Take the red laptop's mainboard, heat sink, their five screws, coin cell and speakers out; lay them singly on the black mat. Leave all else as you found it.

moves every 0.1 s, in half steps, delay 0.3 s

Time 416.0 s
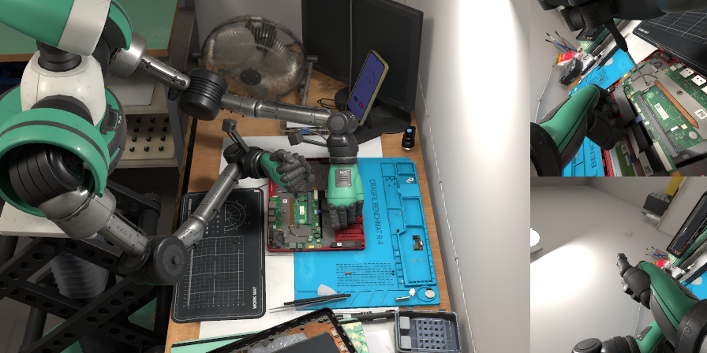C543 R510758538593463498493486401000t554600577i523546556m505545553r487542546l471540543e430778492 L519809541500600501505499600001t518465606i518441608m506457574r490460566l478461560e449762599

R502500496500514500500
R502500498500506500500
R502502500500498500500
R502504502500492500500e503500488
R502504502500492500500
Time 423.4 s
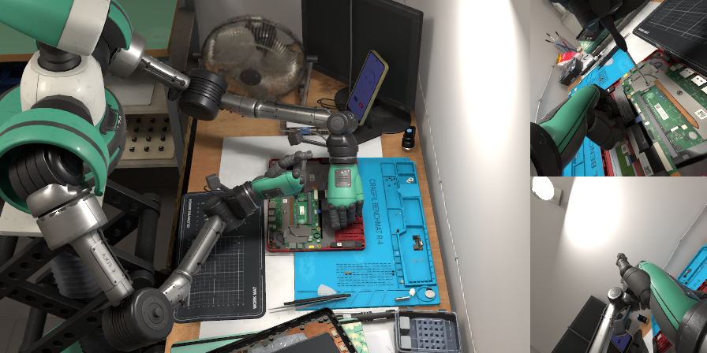C543 R503758548548464580582485445000t554600577i523547557m505545553r487542546l471540544e428769450 L519809541500600501505499600001t518465606i518441608m506457574r490460566l478461560e449762599

R490508501502464500500
R490508501502460500500
R490506501500460500500
R490506499500460500500
R490506497502460500500
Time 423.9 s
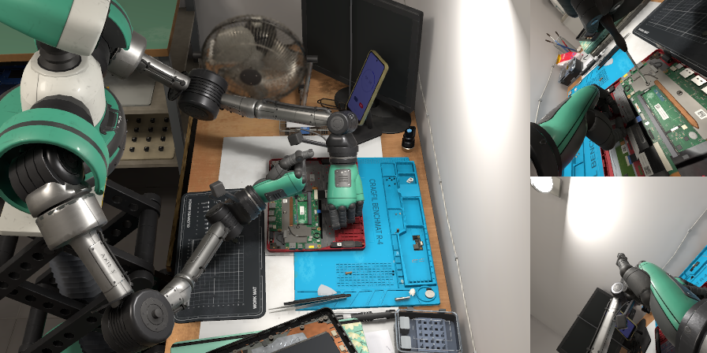C543 R500758549530464588591484462000t554600577i523547557m505545553r487542546l471540544e430763444 L519809541500600501505499600001t518465606i518441608m506457574r490460566l478461560e449762599

R490508497502458502500
R490508497500458502500
R491508495500460500500
R491508495502460500500
R491508493502458502500
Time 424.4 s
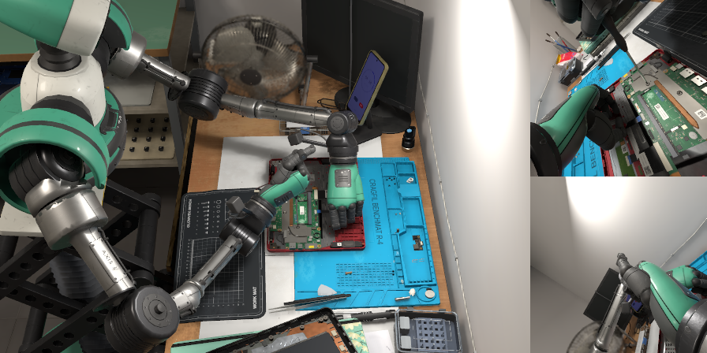C543 R496758549502464593598484492000t554600577i523547557m505545553r487542546l471540543e433755440 L519809541500600501505499600001t518465606i518441608m506457574r490460566l478461560e449762599

R493506493500458502500 Li498494505
R493506493500458502500
R493506493502460502500
R493508493502460500500 L500512502
R493506491502458500500
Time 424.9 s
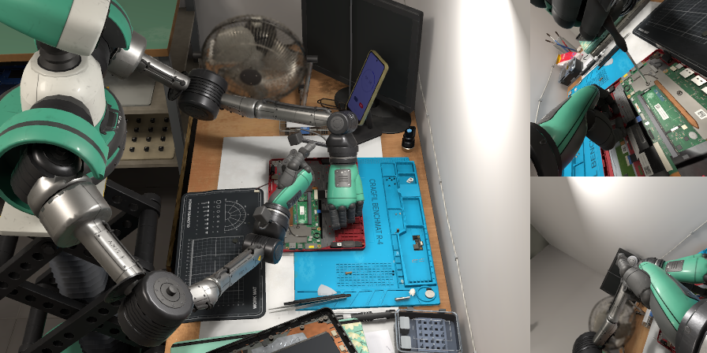C543 R492758547467465588594484529000t554600577i523547557m505545553r487542546l471540544e442744440 L519809541500600501505499600001t518465606i518441608m506457574r490460566l478461560e449762599

R493506491500458502500
R495506490500460502500 Li498494504
R497506492502466502500
R499506494502474502500
R500506496 Li499494503
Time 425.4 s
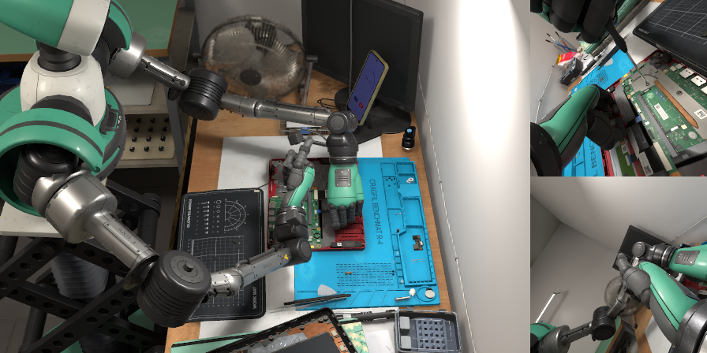C543 R489758545442465573581485557000t554600577i523547557m505545553r487542546l471540544e449740444 L519809541500600501505499600001t518465606i518441608m506457574r490460566l478461560e449762599

R500506498502494502500
hold
hold
R502494500500500500500
R502490500500500502500
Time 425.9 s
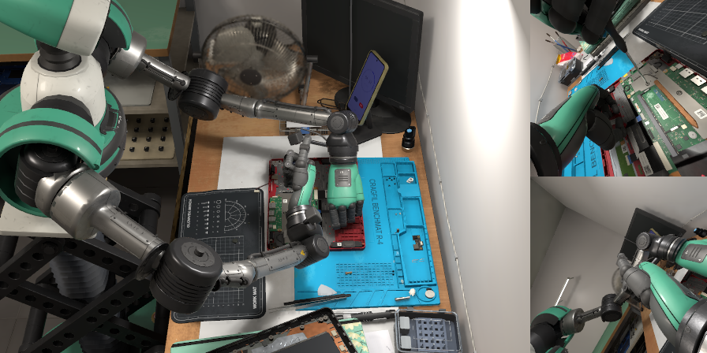C543 R488758543430465562569485570000t554600577i523547557m505545553r487542546l471540544e453739449 L519809541500600501505499600001t518465606i518441608m506457574r490460566l478461560e449762599

R504490502502508502500
R505498506502520502500m500502499 Li498495504
R507498509502538500500
R511500513502554500500
R518500514502572502500i500501500m500501500r500501502l500501502
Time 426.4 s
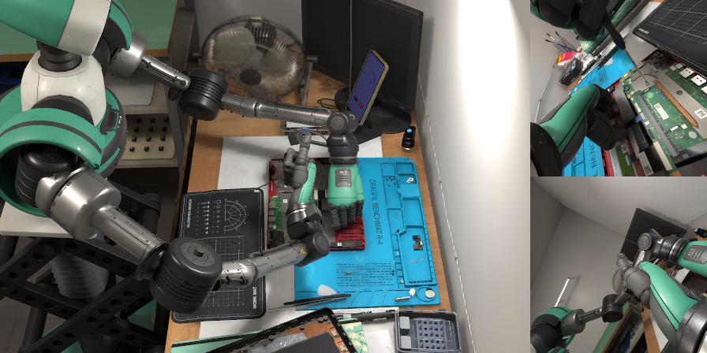C543 R488757543432465564572485568000t554600577i523547557m505545553r487542546l471540543e451739447 L519809541500600501505499600001t518465606i518441608m506457574r490460566l478461560e449762599

R521500514502584502500i500501499e430556467
R521500512500586502500r500501501e428572483
R523500510500586502500r500501500l500501501e428586507
R525500506500588502500i501502499m500502498r500501497l500501499e431598531
R528498503502592502500m500503498r500502497l500501497e441600558
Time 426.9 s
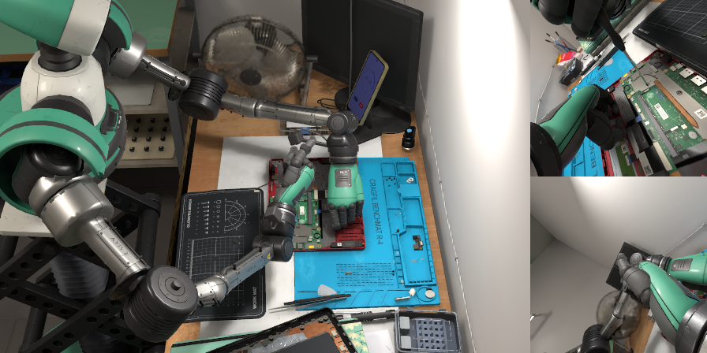C543 R493756547470463588595484526000t554600577i523546557m505544554r487542548l471541545e440747439 L519809541500600501505499600001t518465606i518441608m506457574r490460566l478461560e449762599

R530500497502596502500e454596583 Li498495503
R531502493500596504500e464588606
R529504487500596504500e474576623
R524504483502596504500e486562638
R522502480502596502500e494544645
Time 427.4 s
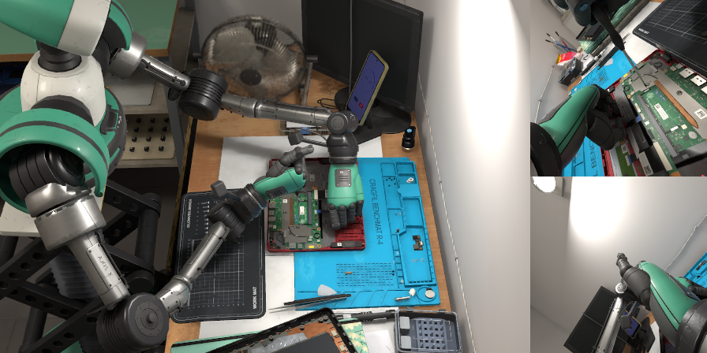C543 R503756548546463580582484445000t554600577i523546556m505545553r488542546l471541544e424773454 L519809541500600501505499600001t518465606i518441608m506457574r490460566l478461560e449762599

R518502478502596502500e505522646 Li498496504
R514500479502586502500e513504631
R508500481502572502500e519492611
R505500485502554500500e526484576
R503500490502536500500e530482543
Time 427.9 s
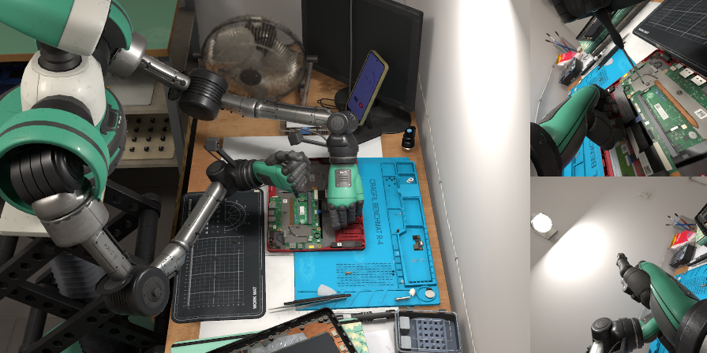C543 R509757541590463522517485403000t554600577i523546556m505545553r488542546l471541543e423782487 L519809541500600501505499600001t518465606i518441608m506457574r490460566l478461560e449762599

R502500496e521488514
R502504502500498502500
R500504504500488500500
R500506504500486500500e486508485
R500504502500490500500
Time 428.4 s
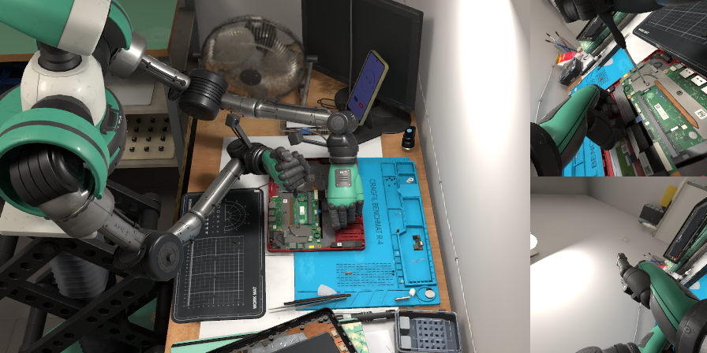C543 R510756537592463491484486402000t554600577i523546556m505545553r488542546l471541543e428779496 L519809541500600501505499600001t518465606i518441608m506457574r490460566l478461560e449762599

R502502502
Li499495503
hold
hold
R498502498500498500500
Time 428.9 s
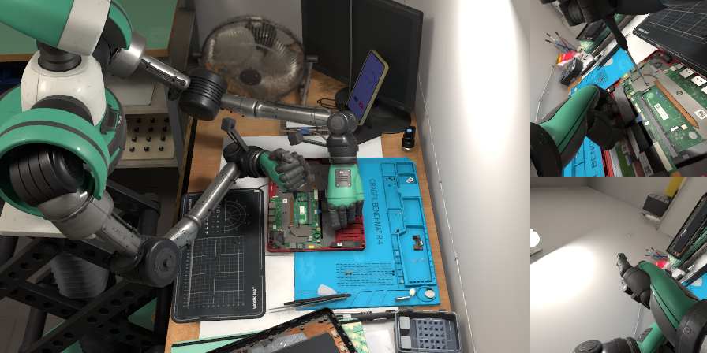C543 R510757538593463498492486401000t554600577i523546556m505545553r488542546l471541543e426780494 L519809541500600501505499600001t518465606i518441608m506457574r490460566l478461560e449762599

R496504496500494500500
R496506496500492500500
R498508498500492500500 Li498495503
R500508500500494500500
R502508502500494500500
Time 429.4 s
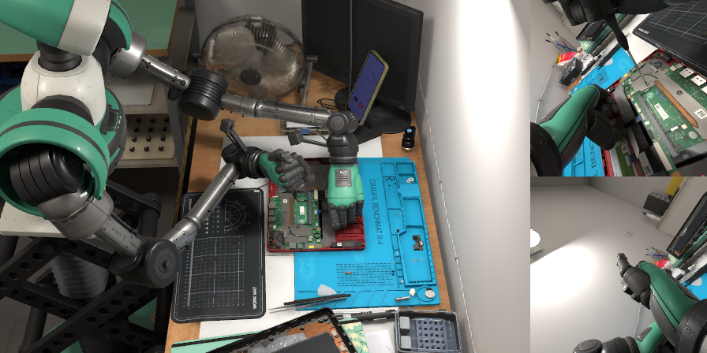C543 R509758538593463501495486401000t554600577i523546556m505545553r488542546l471541544e425781492 L519809541500600501505499600001t518465606i518441608m506457574r490460566l478461560e449762599

R502510502500494500500
hold
R502510500500498500500 Li499496503
hold
hold
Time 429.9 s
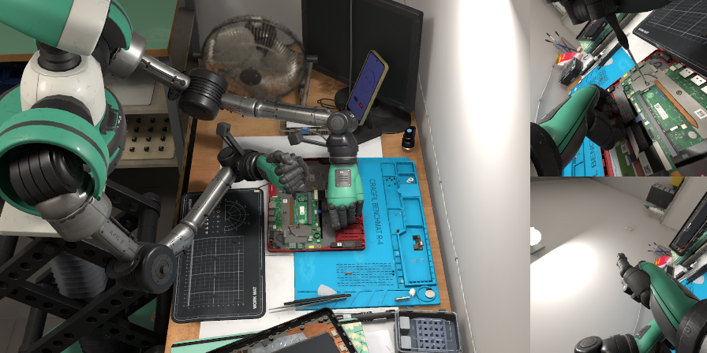C543 R509758539593464506500486401000t554600577i523546556m505545553r488542546l472541544e424781490 L519809541500600501505499600001t518465606i518441608m506457574r490460566l478461560e449762599

R500502498
R500496498
R502494496500506498500
R502494496500514498500
R500496496500518498500 Li498496504
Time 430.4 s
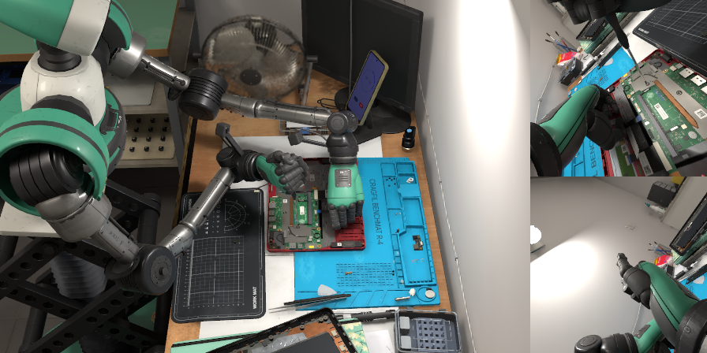C543 R509758539593464506501486401000t554600577i523546556m505545553r488542546l471541544e424782490 L519810541500600501505499600001t518465606i518441607m506457574r490460566l478461560e449762599

R500500496500516500500
R502502498500506500500
R502502502502496500500
R502502502502492500500
R502504502500492500500
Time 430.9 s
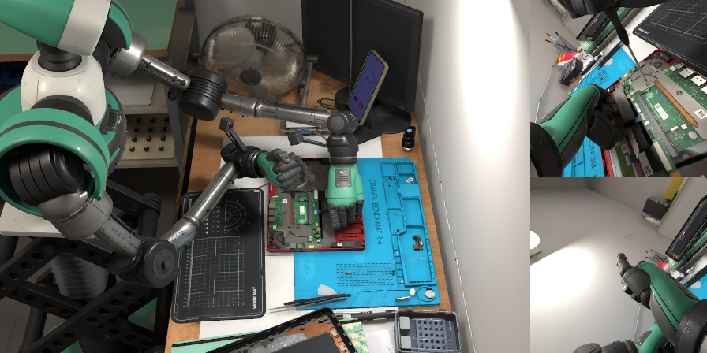C543 R509757537593463496490485402000t554600577i523546556m505545553r488542546l471541544e425781494 L519809541500600501505499600001t518465606i518441608m506457574r490460566l478461560e449762599

R502504502498492500500
R500504502500492500500
R500504502500494500500
R500506502500494500500
hold
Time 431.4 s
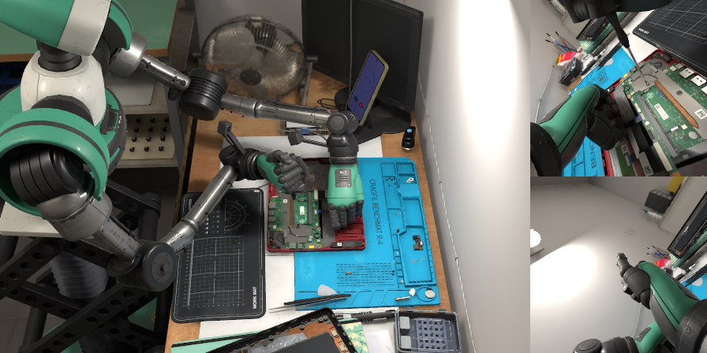C543 R509758538593463503497486401000t554600577i523546556m505545553r488542546l471541544e424782492 L519809541500600501505499600001t518465606i518441608m506457574r490460566l478461560e449762599

R502506500500496502500
R502506500500496500500
hold
R502506500
hold
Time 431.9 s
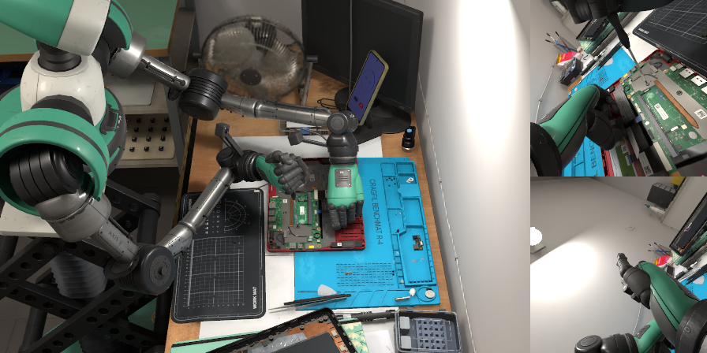C543 R509758539593463506501485401000t554600577i523546556m505545553r488542546l471541544e424782490 L519809541500600501505499600001t518465606i518441608m506457574r490460566l478461560e449762599

hold
R502500500
R502496498500502500500
R504494498500508500500
R504494496502514500500
R502498496502518500500
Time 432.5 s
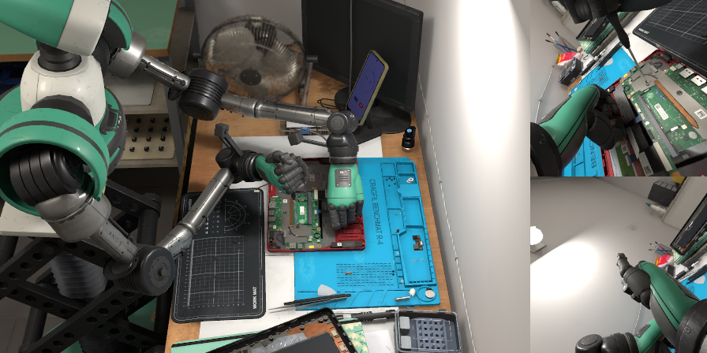C543 R509758539593464507501485401000t554600577i523546556m505545553r488542546l471541544e423782490 L519809541500600501505499600001t518465606i518441608m506457574r490460566l478461560e449762599

R500500498500516500500
R502502500500506500500
R502502502500496500500
R502502500500492500500
R500504502500492500500e502500484
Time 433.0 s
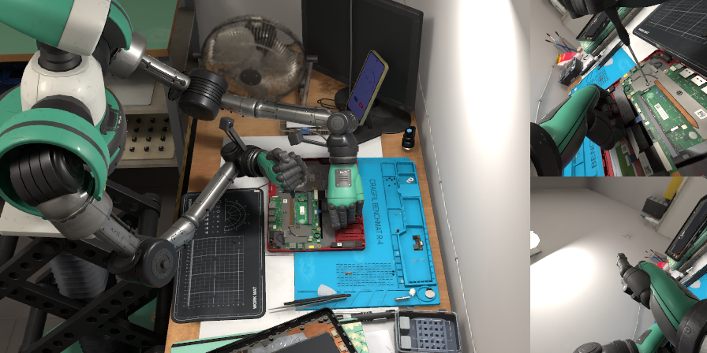C543 R509757538593463496490486402000t554600577i523546556m505545553r488542546l471541544e424781495 L519809541500600501505499600001t518465606i518441608m506457574r490460566l478461560e449762599

R502504502500492500500
R502504502500492500500 Li499496503
R502504502500494500500
R500504502500494500500
R502506502500494500500
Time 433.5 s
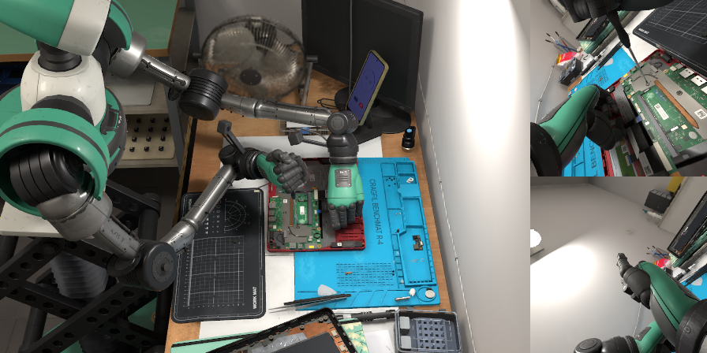C543 R509758538593463502497486401000t554600577i523546556m505545553r488542546l471541544e425781492 L519809541500600501505499600001t518465606i518441608m506457574r490460566l478461560e449762599

hold
R502506500500498500500
hold
hold
R502504500500500500500
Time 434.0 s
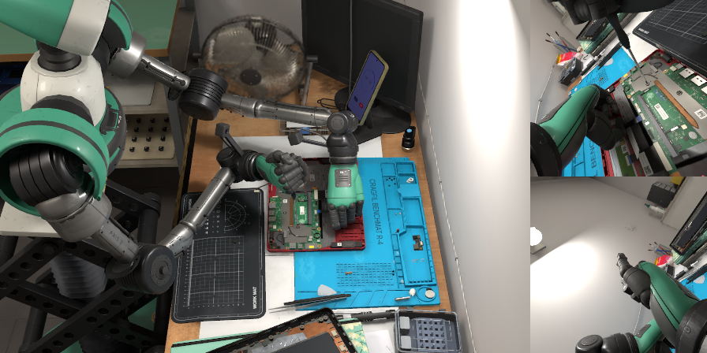C543 R509758539593463506501486401000t554600577i523546556m505545553r488542546l471541544e424782490 L519809541500600501505499600001t518465606i518441608m506457574r490460566l478461560e449762599

R504504500
R504504502500496500500
R502504504500488498500
R499504506500476498500
R497504506500466498500
R497504508500462500500
R497504508500460498500
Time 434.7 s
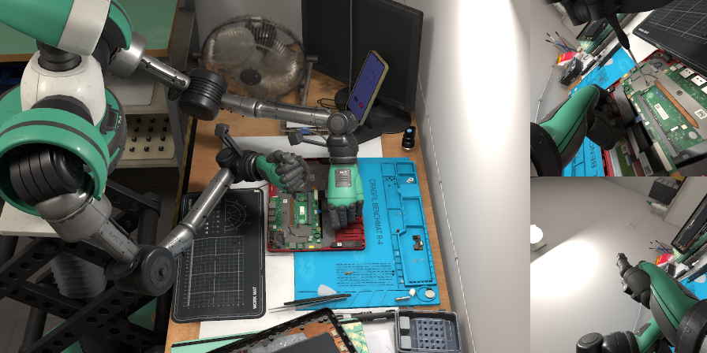C543 R509758540592463511506485401000t554600577i523546556m505545553r488542546l471541544e423782487 L519809541500600501505499600001t518465606i518441608m506457574r490460566l478461560e449762599

R495504511502458498500
R495504509500458498500
R493504509500458500500
R493504507500456500500
R493504507502456498500
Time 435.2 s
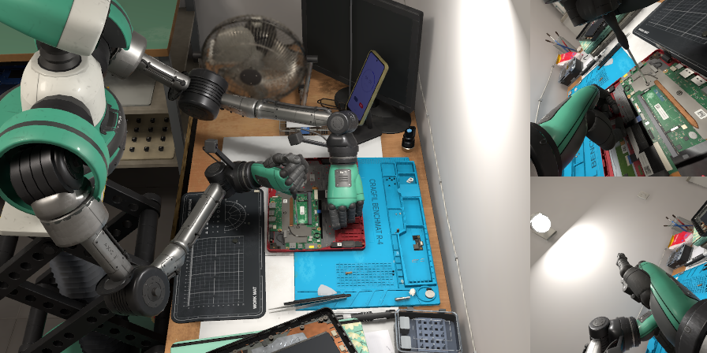C543 R507758543583463541539485409000t554600577i523546556m505545553r488542546l471541544e422781472 L519809541500600501505499600001t518465606i518441608m506457574r490460566l478461560e449762599

R493504507502458498500
R493504507500458498500 Li499495503
R490504505500458500500
R490504505502458500500
R490504505502458500500
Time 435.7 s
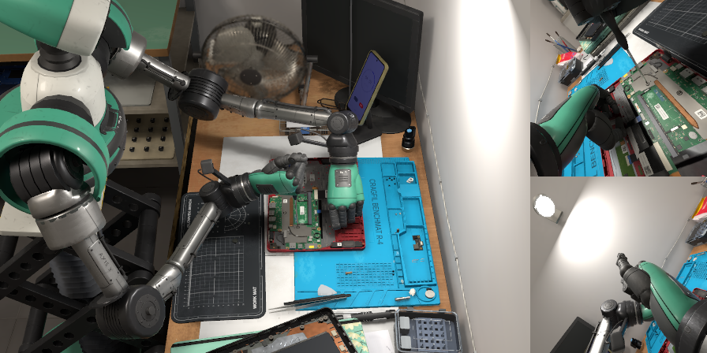C543 R504758546563463568568485429000t554600577i523546556m505545553r488542546l471541544e422776457 L519809541500600501505499600001t518465606i518441608m506457574r490460566l478461560e449762599

R490504503500456500500
R490504501500456500500
R490504501502458500500
R492504501502458500500
R492504501500458500500 Li498496504
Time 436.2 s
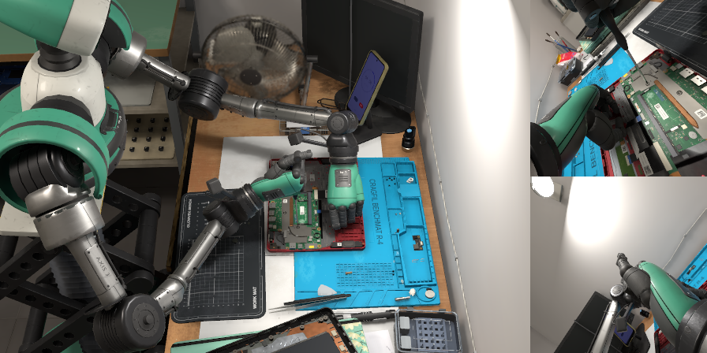C543 R500758548535464587589485458000t554600577i523546556m505545553r488542546l471541544e425767445 L519809541500600501505499600001t518465606i518441608m506457574r490460566l478461560e449762599

R492504499500458500500
R492504499502458500500
R492504497502458500500
R492504497500458500500
R492504497500456500500
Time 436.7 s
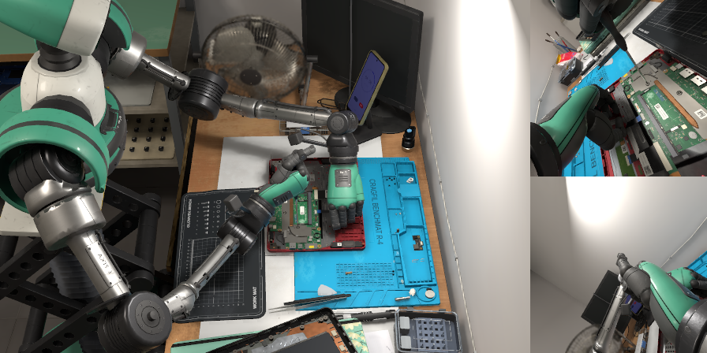C543 R497758548502464593598484492000t554600577i523546556m505545553r488542546l471541544e432756439 L519809541500600501505499600001t518465606i518441608m506457574r490460566l478461560e449762599

R491504495502456500500
R491504495502456502500
R493504495500458502500
R493502495500458500500
R493502493502458500500
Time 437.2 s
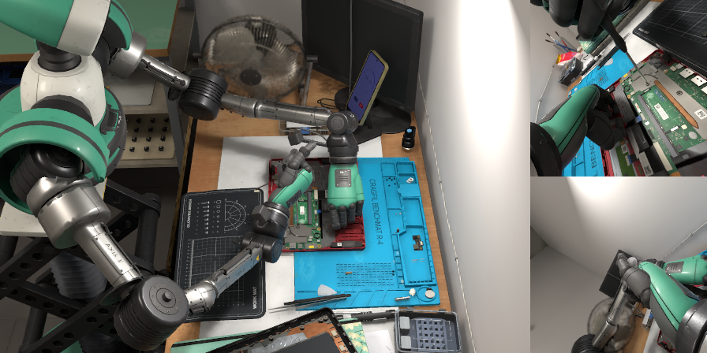C543 R492758547469464588595484527000t554600577i523546556m505545553r488542546l471541544e441747439 L519809541500600501505499600001t518465606i518441608m506457574r490460566l478461560e449762599

R495502492502458500500
R495504492500458500500
R495504490500458500500
R497502490500458500500
R497502490500458500500 Li499496503
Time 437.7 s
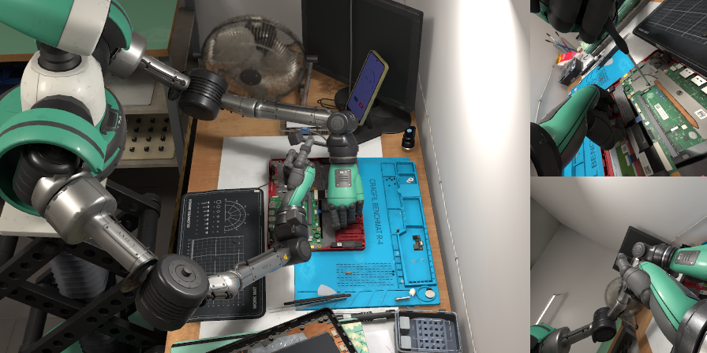C543 R489758545442464573581484556000t554600577i523546556m505545553r488542546l471541544e448742444 L519809541500600501505499600001t518465606i518441608m506457574r490460566l478461560e449762599

R497502490502458502500
R499502490502458502500
R499504490502458500500
R499504490500458500500
R501502492500464502500
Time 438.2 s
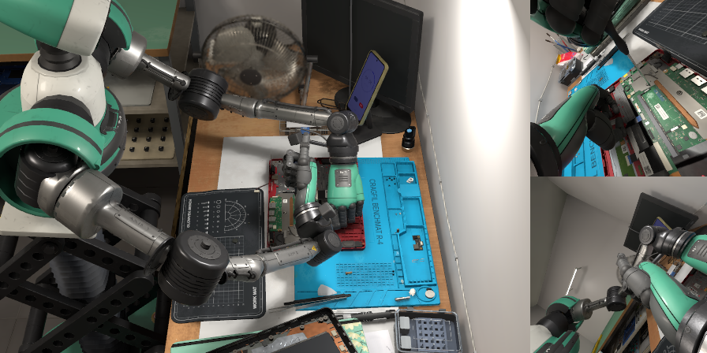C543 R487758541420465548556485582000t554600577i523546556m505545553r488542546l471541544e456740455 L519809541500600501505499600001t518465606i518441608m506457574r490460566l478461560e449762599

R501502494502470502500
R502502496502480502500
hold
hold
Li499495503
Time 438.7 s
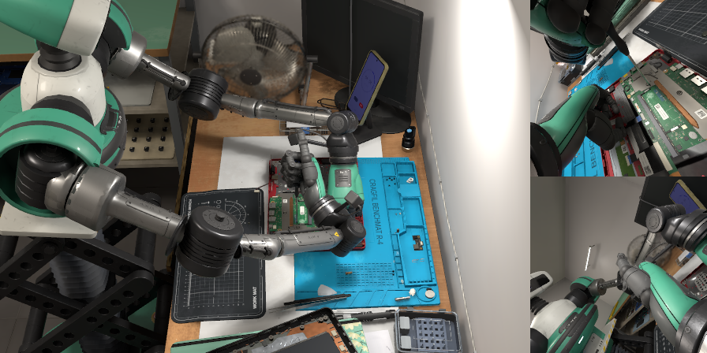C543 R486758538408465518524485596000t554600577i523546556m505545553r488542546l471541544e461741471 L519809541500600501505499600001t518465606i518441608m506457574r490460566l478461560e449762599

hold
hold
hold
hold
hold
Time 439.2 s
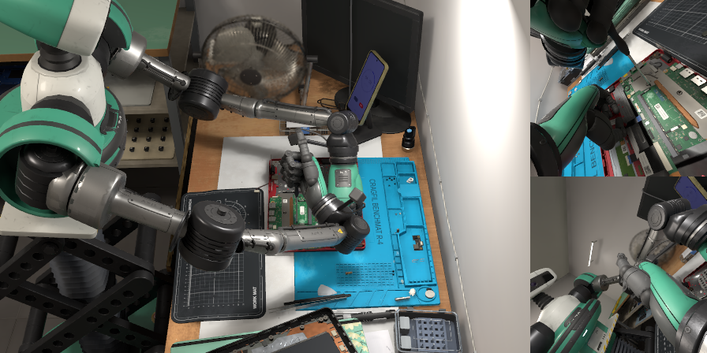C543 R486758537408465516522485596000t554600577i523546556m505545553r488542546l471541544e461742472 L519809541500600501505499600001t518465606i518441608m506457574r490460566l478461560e449762599

R502494500
R500490500
R500490502502510500500 Li498496503
R501496506502522500500
R503498510502538500500
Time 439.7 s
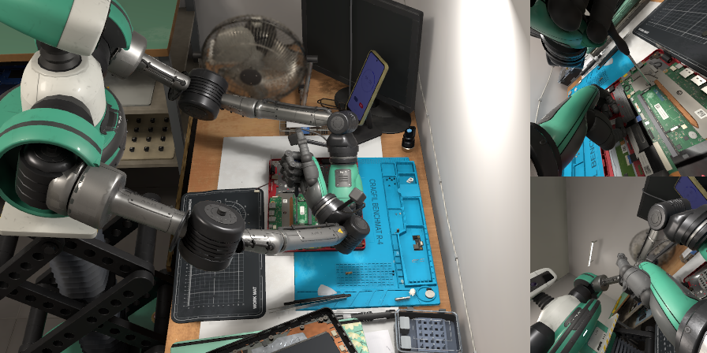C543 R486757537408465516522485596000t554600577i523546556m505545553r488542546l471541544e461741471 L519809541500600501505499600001t518465606i518441608m506457574r490460566l478461560e449762599

R503500514500554500500
R506500518500570500500
R508500519500582500500
R512500521500590500500
R514500521500592500500e424532427 Li499496504
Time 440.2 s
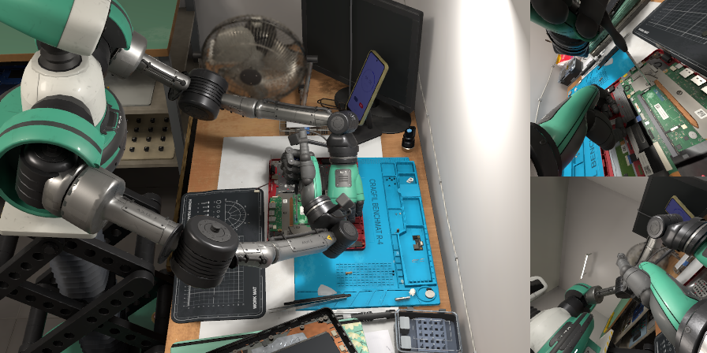C543 R487756541416465542549484585000t554600577i523546556m505545553r488542546l471541544e455741454 L519809541500600501505499600001t518465606i518441608m506457574r490460566l478461560e449762599

R518500518500592500500e423548449
R520500516498592500500
R521500512498588500500
R521500508500584502500 Li498496504
R524500504502586502500e417606555
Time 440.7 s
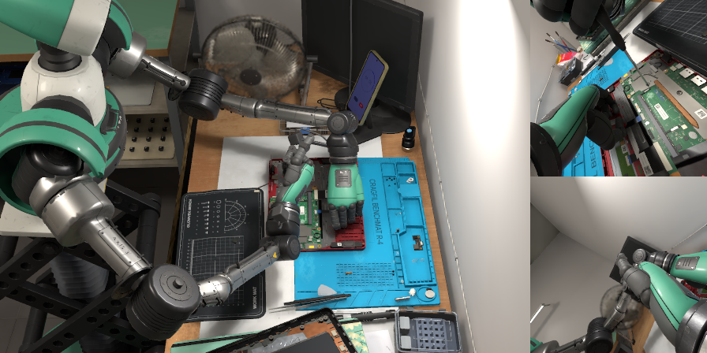C543 R492756548468464588595482527000t554600577i523546556m505545553r488542546l471541544e437751439 L519809541500600501505499600001t518465606i518441608m506457574r490460566l478461560e449762599

R528500499502590502500e426602582
R530500495500592502500e438594603
R531504491500594504500e452582621
R529504485500594504500
R524504481502594504500
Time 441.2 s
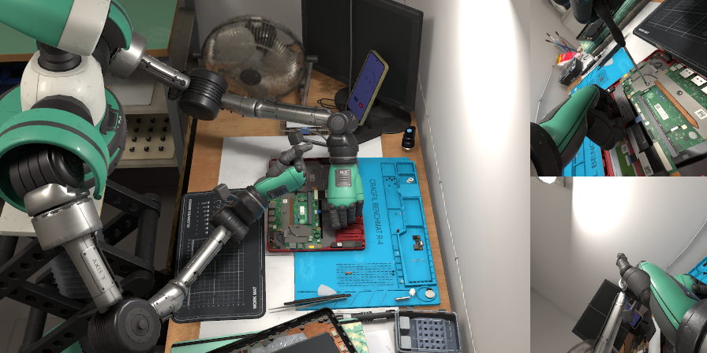C543 R500755549536464586588482455000t554600577i523546556m505545553r488542546l471541544e418775453 L519809541500600501505499600001t518465606i518441608m506457574r490460566l478461560e449761599

R520504480502594502500
R518502478502592502500e510508644 Li499495503
R514502479500582502500e526492622
R510502481500570502500e543480590
R505502485502552502500e548478558
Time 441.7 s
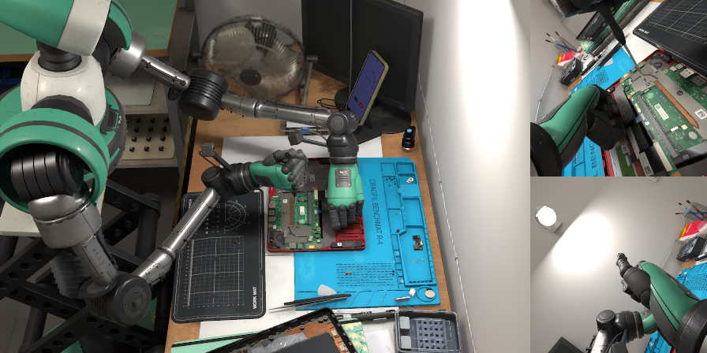C543 R508756543587464534530483406000t554600577i523546556m505545553r488542546l471541544e414785486 L519809541500600501505499600001t518465606i518441608m506457574r490460566l478461560e449762599

R503500492502536502500e545478532
R502502496502516502500e531486507
R502502500500498502500 Li498496503
R502504504500488500500
R500506504500486500500
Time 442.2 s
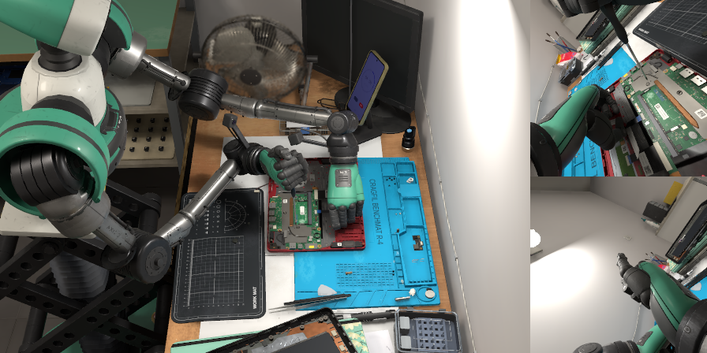C543 R509756538593465492486484402000t554600577i523546556m505545553r488542546l471541544e422781499 L519809541500600501505499600001t518465606i518441608m506457574r490460566l478461560e449762599

R500504504500490500500e500502482
hold
R502498500500498500500
R502500500
hold
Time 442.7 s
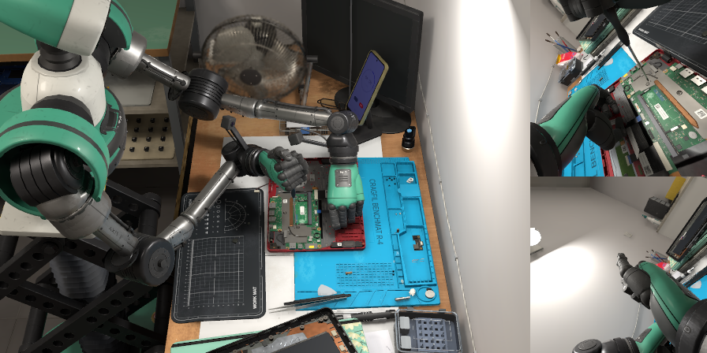C543 R509757539594465498492484402000t554600577i523546556m505545553r488542546l471541544e423781495 L519809541500600501505499600001t518465606i518441608m506457574r490460566l478461560e449762599

R502502502500498500500
R504504502500496500500
R504504502500494500500
R504504502500492500500
R502504502500492500500
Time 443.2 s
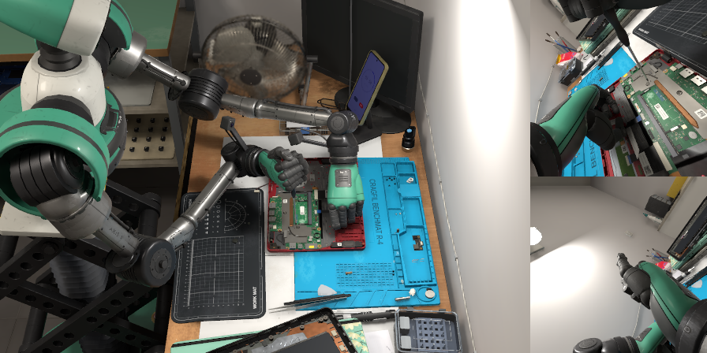C543 R510757539594465499493484402000t554600577i523546556m505545553r488542546l471541544e423781495 L519809541500600501505499600001t518465606i518441608m506457574r490460566l478461560e449762599

R502506502500494502500
R500504502500496502500
R500504502500496500500
R502504500500496500500
R502504500
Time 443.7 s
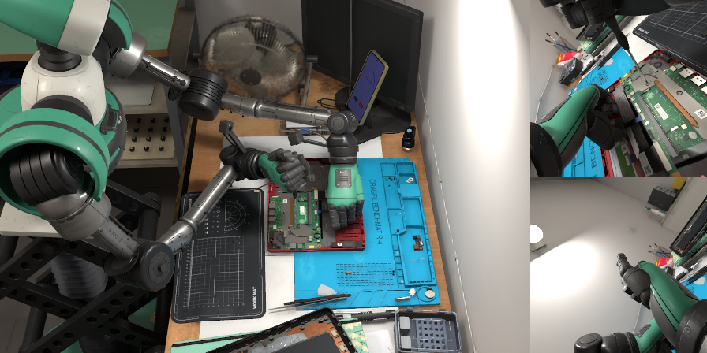C543 R510758540594465505499484401000t554600577i523546556m505545553r488542546l471541544e423782493 L519809541500600501505499600001t518465606i518441608m506457574r490460566l478461560e449762599

hold
hold
R502504500
R504504500
R504504500500498500500
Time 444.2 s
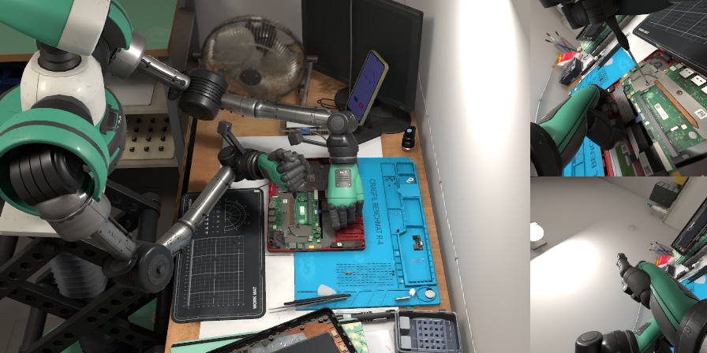C543 R510758540594465507501484401000t554600577i523546556m505545553r488542546l471541544e423782492 L519809541500600501505499600001t518465606i518441608m506457574r490460566l478461560e449762599

R502504502500490500500
R498504504500480498500
R497504506500470498500
R495504509500462498500
R493504511500458500500
R491504509500458500500
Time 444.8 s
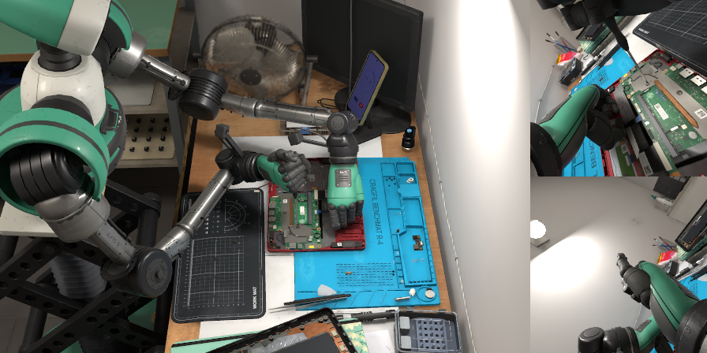C543 R510758542592465518513483402000t554600577i523546556m505545553r488542546l471541544e421783487 L519809541500600501505499600001t518465606i518441608m506457574r490460566l478461560e449762599

R491506509500458498500
R489504507502458498500
R491504507502458500500
R489506507500458500500 Li499497504
R488506505500456498500
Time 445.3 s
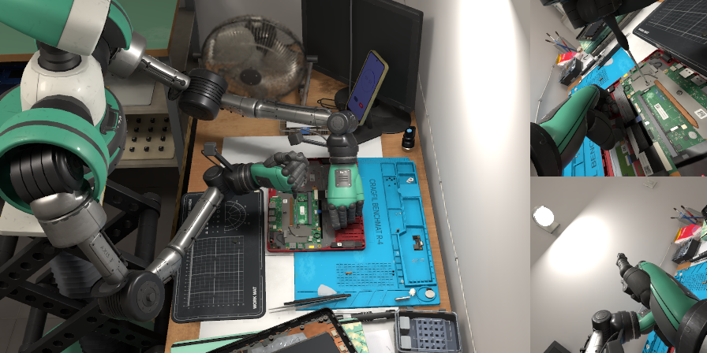C543 R507758545580465549546483413000t554600577i523546556m505545553r488542546l471541544e420782471 L519809541500600501505499600001t518465606i518441608m506457574r490460566l478461560e449762599

R488504505500456498500
R488504503500458500500
R488504503500458500500
R488504501500458500500 Li499496503
R488504501502458500500
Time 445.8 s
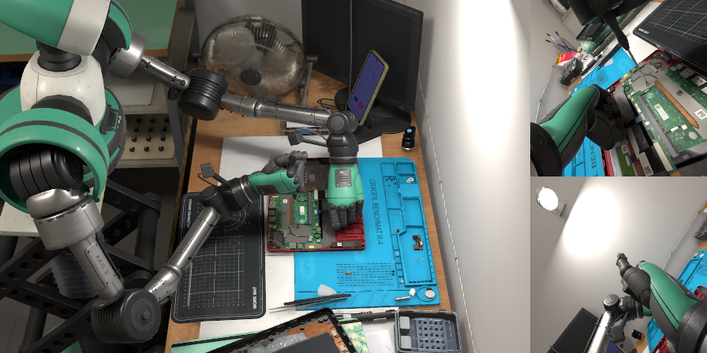C543 R503758548559465573572483433000t554600577i523546556m505545553r488542546l471541544e420777459 L519809541500600501505499600001t518465606i518442608m506457574r490460566l478461560e449762599

R488504499502458500500
R488506499500456500500
R488506499500456502500 Li499495503
R490504497500460502500
R494504497500468502500
